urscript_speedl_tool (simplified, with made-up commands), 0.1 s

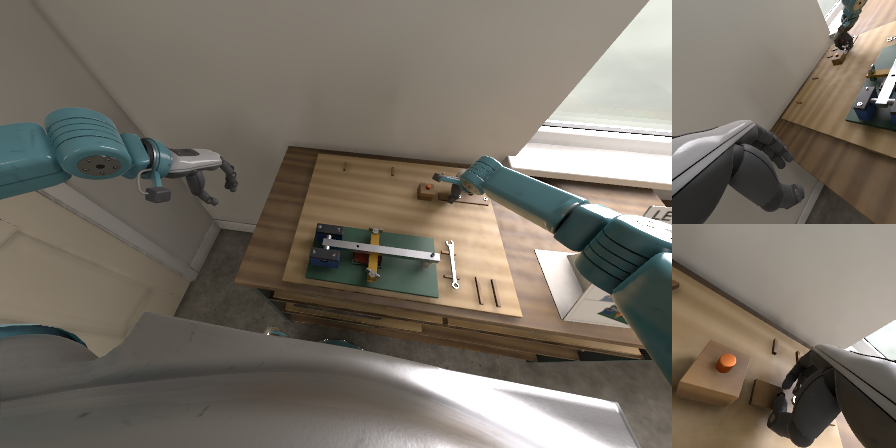R 376 570 466, 0 100 0, 53 0 85, 5, tips 17 33 106, 18 62 108, 6 44 74. L -257 388 329, 0 100 0, -49 0 -87, 33, tips 15 -23 124, 23 -70 126, 7 -71 126. Base. Camera 587, 0 85 53, 100 0 0

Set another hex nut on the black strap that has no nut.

right: speedl(in_tool([0.001, 0.000, 0.012, 0.00, 0.00, 0.00]), a=5)
right: rq_move(242)
right: set_thumb([0.000, 0.000, 0.000])
right: set_index([0.000, 0.000, 0.000])
right: set_middle([0.000, 0.000, 0.000])
left: speedl(in_tool([0.000, 0.000, 0.000, 0.00, 0.00, 0.00]), a=5)
left: rq_move(167)
left: set_thumb([0.000, 0.000, 0.000])
left: set_index([0.000, 0.000, 0.000])
left: set_middle([0.000, 0.000, 0.000])
set_base([0.000, 0.000, 0.00])
